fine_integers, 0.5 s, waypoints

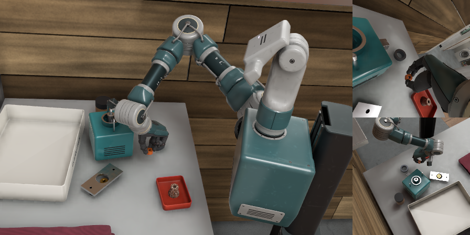R 369 -199 83, -1 1 -100, -52 -86 -1, 14, tips 15 30 124, 24 59 125, 6 60 125, -10 41 57, -22 41 51. Base. Camera 183 781 953, 9 -80 -59, -98 -19 11
36869,-19931,8346,-30174,8390,229,1427,1495,3026,12392,2358,5885,12538,639,6022,12465,-958,4126,5678,-2174,4149,5114,0,0,0

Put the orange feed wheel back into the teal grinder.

43917,-22777,17195,-30106,8599,164,0,1700,4932,11792,2176,4972,12230,539,5222,12165,-1075,4360,5548,-2160,4207,5077,-2,5,1
